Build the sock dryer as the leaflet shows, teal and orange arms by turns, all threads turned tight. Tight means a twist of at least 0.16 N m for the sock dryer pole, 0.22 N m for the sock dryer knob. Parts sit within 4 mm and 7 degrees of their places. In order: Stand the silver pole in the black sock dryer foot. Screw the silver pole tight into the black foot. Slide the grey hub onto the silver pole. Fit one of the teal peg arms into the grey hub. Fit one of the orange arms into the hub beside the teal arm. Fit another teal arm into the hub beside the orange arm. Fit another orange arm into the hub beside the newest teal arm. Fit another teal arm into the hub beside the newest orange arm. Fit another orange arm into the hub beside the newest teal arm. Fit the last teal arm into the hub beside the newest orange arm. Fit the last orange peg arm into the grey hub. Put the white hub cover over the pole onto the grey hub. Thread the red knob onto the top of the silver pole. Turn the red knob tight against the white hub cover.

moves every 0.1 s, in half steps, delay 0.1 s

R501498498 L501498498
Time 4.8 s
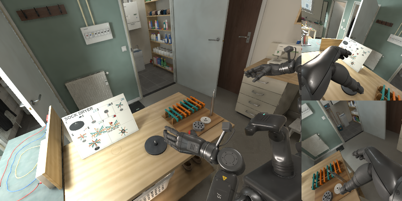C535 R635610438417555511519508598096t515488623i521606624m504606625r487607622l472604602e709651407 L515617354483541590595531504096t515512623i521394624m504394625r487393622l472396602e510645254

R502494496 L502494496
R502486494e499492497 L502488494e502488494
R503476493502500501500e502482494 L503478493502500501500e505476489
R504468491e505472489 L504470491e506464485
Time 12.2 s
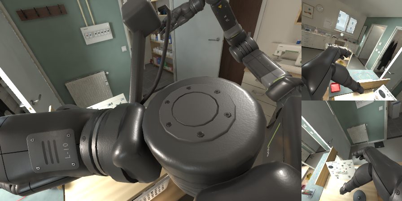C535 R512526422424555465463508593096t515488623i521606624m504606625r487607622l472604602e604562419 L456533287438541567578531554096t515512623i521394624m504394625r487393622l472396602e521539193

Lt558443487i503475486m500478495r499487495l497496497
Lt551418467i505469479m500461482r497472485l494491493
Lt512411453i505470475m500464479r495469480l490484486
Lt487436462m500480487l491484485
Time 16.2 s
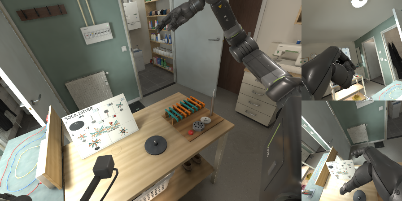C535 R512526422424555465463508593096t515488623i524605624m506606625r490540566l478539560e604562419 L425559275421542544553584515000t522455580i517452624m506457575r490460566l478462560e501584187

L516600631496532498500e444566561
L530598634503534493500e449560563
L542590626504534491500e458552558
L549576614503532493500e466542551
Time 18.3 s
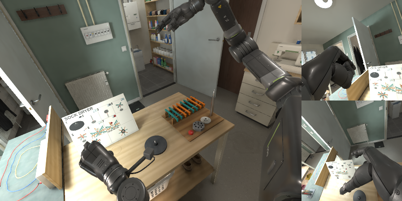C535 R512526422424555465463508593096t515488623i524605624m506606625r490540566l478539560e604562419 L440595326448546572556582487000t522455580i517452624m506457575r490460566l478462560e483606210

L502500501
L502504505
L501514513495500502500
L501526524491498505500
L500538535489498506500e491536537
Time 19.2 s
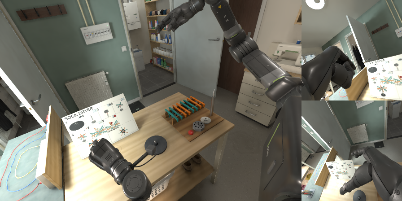C535 R512526422424555465464508593096t515488623i524605624m506606625r490540566l478539560e604562419 L439607336445552566552583478000t522455580i517452624m506457575r490460566l478462560e481617221

L527592574472498510500e516578585
L538598579470498509500e527582590
L549600579468498508500e541584593
L560602580466498508500e553584596
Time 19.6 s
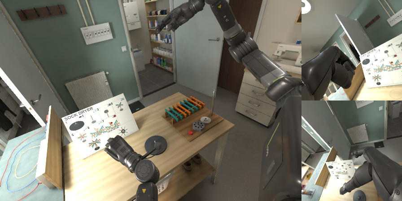C535 R512526422424555465463508593096t515488623i524605624m506606625r490540566l478539560e604562419 L443625350440560554548580464000t522455580i517452624m506457575r490460566l478462560e483632237

L570598575465500507500e561578593
L577590569465500507500e567570587
L581584565465502505500e575562584
L584572559468504504500e579550575
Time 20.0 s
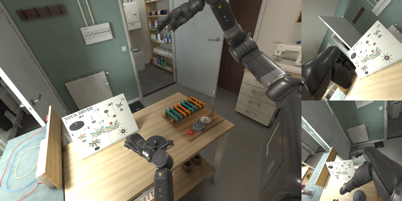C535 R512526423424555465463509593096t515488623i524605624m506606625r490540566l478539560e604562419 L457646365437568538544571445000t522455580i517452624m506457575r490460566l478462560e495648256

L583562550470506505500e576542567
L579552544472506504500e573532559
L570542536477504503500e564524549
L562530528482504501500e556516541
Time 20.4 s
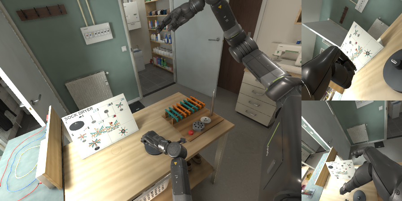C535 R512526423424555465463509593096t515488623i524605624m506606625r490540566l478539560e604562419 L473660376436573524540559430000t522455580i517452624m506457575r490460566l478462560e510657270

L550522521485504500500e545512532
L534512512489504500500e532508522
L517506505
hold
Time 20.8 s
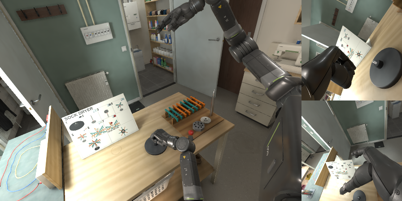C535 R512526423424555465463509593096t515488623i524605624m506606625r490540566l478539560e604562419 L483665381436575518538551423000t522455580i517452624m506457575r490460566l478462560e520660277

L501498498500500500500
hold
hold
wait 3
L500496496
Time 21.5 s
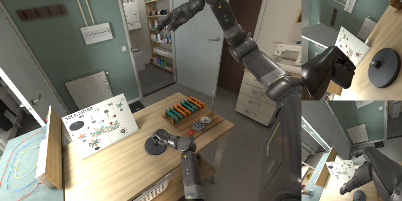C535 R512526423424555465463509593096t515488623i524605624m506606625r490540566l478539560e604561419 L484666382436575517538550422000t522455580i517452624m506457575r490460566l478462560e521660277

hold
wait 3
R502500494499498502500
R503502493497496503500
R506508492491494505500e519510506
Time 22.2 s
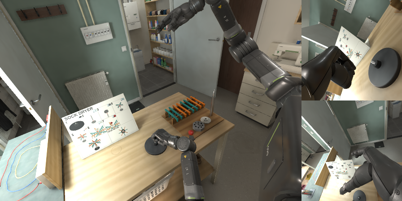C535 R512526423424555465463509593096t515488623i524605624m506606625r490540566l478539560e604562419 L484666382436575517538550422000t522455580i517452624m506457575r490460566l478462560e521660277

R509512489488492508500e529512508
R513518484483488508500e542518509
R519522482478486510500e550528510
R523526477472484514500e556532511
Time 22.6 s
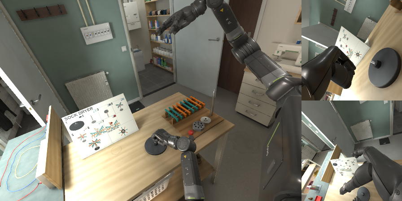C535 R514529421424548456457514589096t515488623i524605624m506606625r490540566l478539560e610565421 L484666382436575517538550422000t522455580i517452624m506457575r490460566l478462560e521660277

R529528473465482516500e566536508
R536528472458482517500e576538504
R543528470451482518500e585540499
R549524471444484520500e592544493
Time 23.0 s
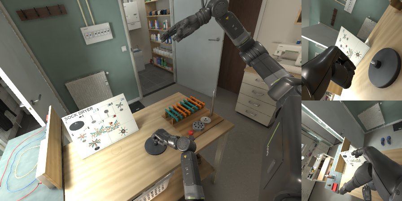C535 R519534416426528439446529579096t515488623i524605624m506606625r490540566l478539560e622571423 L484666382437575517538550422000t522455580i517452624m506457575r490460566l478462560e521660277

R555520473435488520500e595544486
R560518482427492519500e598544478
R564514492422496519500e598538470
R567514506416502519500e601534460
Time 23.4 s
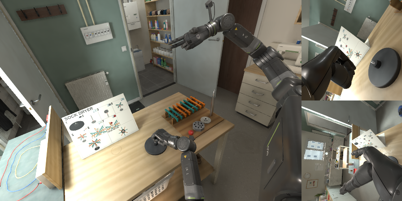C535 R530537411430488429434551556096t515488623i524605624m506606625r490540566l478539560e641580420 L484666382437575517538550422000t522455580i517452624m506457575r490460566l478462560e520660277

R568516520412506517500 L499498497
R568520535408512518500
R567526548404518516500
R567538557405522514500
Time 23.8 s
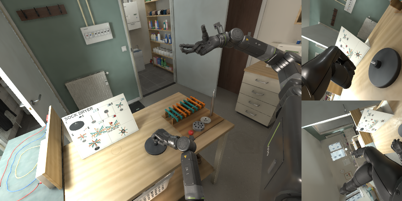C535 R544539416432442455428566522096t515488623i524605624m506606625r490540566l478539560e661586411 L484665381436575517538550422000t522455580i517452624m506457575r490460566l478462560e520660277

R569550562408526511500
R570564564409530509500
R570572560414532507500
R568580550419532507500
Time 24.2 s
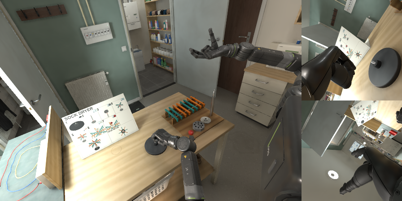C535 R558549431435425513424564492096t515488623i524605624m506606625r490540566l478539560e677588397 L484665381436575517538550422000t522455580i517452624m506457575r490460566l478462560e520660277

R565584541427532504500
R563586531434530502500
R556580521441526501500
R549572512449524502500e522494453
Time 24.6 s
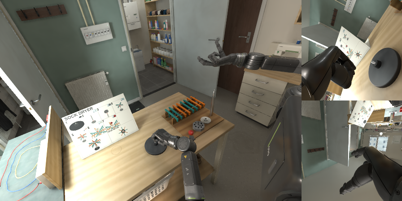C535 R572566443446443562419554478096t515488623i524605624m506606625r490540566l478539560e687588384 L484665381436575517538550422000t522455580i517452624m506457575r490460566l478462560e520660277

R539560506459520500500e516498463
R528544501470514498500
R517528501481510499500
R506514500
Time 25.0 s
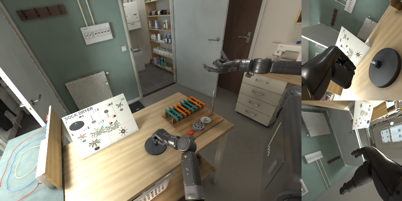C535 R582580445457465583415546475096t515488623i524605624m506606625r490540566l478539560e691586375 L484665381436575517538550422000t522455580i517452624m506457575r490460566l478462560e520660277

hold
hold
R496498498500500500500
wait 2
R498500504497502501500
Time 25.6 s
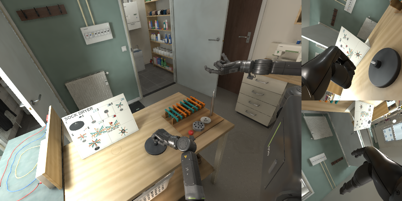C535 R583582445458469585414545475096t515488623i524605624m506606625r490540566l478539560e692587374 L484665381436575517538550422000t522455580i517452624m506457575r490460566l478462560e520660277

R504504517490506502500
R512512533481512505500
R518522549471518507500e490500518
R524532562460524507500e487504525
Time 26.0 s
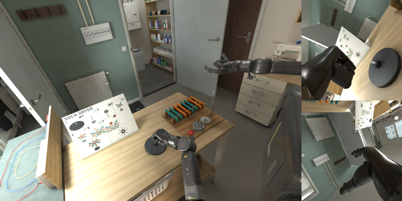C535 R585584449463474589413542476096t515488623i524605624m506606625r490540566l478539560e691586375 L484665381436575517538550422000t522455580i517452624m506457575r490460566l478462560e520660277

R530544569450530509500e485504531
R533558570441534510500e481502535
R536570565434536511500e477502538
R532576553428534511500e477504540
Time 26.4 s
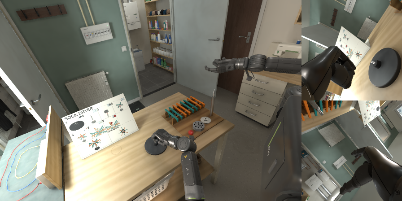C535 R592594463482503598406529482096t515488623i524605624m506606625r490540566l478539560e689587381 L484665381436575517538550422000t522455580i517452624m506457575r490460566l478462560e520660277

R526580535422534510500e474502541
R518580514418530509500e471500542
R507576494416526508500e469500541
R497564477416520508500e467500542
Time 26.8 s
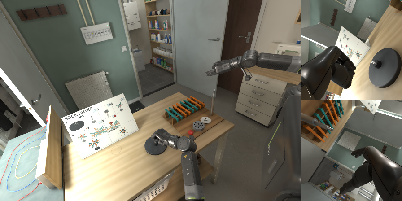C535 R598612471502552585402516492096t515488623i524605624m506606625r490540566l478539560e684587389 L484665381436575517538550422000t522455580i517452624m506457575r490460566l478462560e520660277

R488548462420516510500e468500539
R483532454424510509500
R480516450431506508500
R478504449439502507500
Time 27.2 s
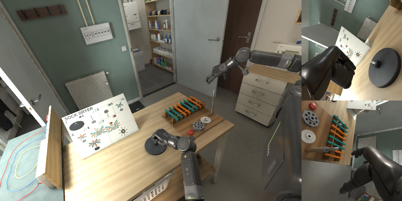C535 R597624463505590544400507497096t515488623i524605624m506606625r490540566l478539560e678587397 L484665381436575517538550422000t522455580i517452624m506457575r490460566l478462560e520660277

R478496454449500507500
R482490464460498507500
R488490473470498505500
R493490482481498503500
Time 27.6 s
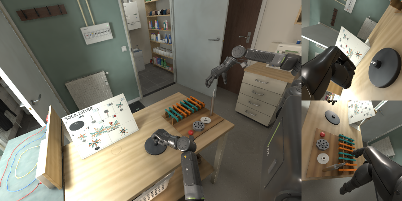C535 R593625453501600508400501496096t515488623i524605624m506606625r490540566l478539560e673587402 L484665381436575517538550422000t522455580i517452624m506457575r490460566l478462560e520660277

hold
R497496497
hold
hold
hold
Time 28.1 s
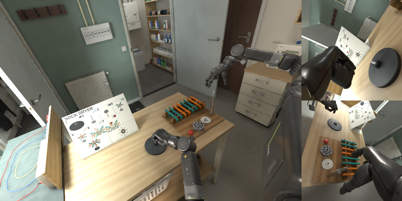C535 R592624450500600500400500495096t515488623i524605624m506606625r490540566l478539560e672587403 L484665381436575517538550422000t522455580i517452624m506457575r490460566l478462560e520660277

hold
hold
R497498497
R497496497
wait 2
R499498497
